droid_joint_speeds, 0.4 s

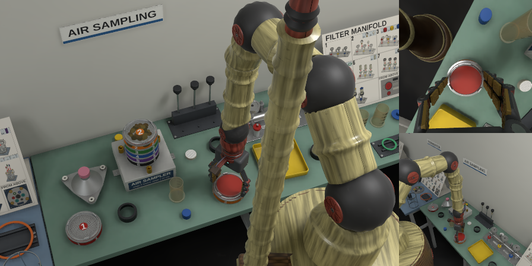R joints -26 48 40 89 0 3 64, 443 203 43, 0 0 -100, 61 79 0, 95. Torso joints 464. Base. Camera -508 321 1500, 62 -1 -78, -2 -100 1

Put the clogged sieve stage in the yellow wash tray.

[-0.07, -0.25, -0.07, 0.15, 0.00, 0.18, -0.08, 0.06, 0.000, 0.000, 0.000, 0.000]
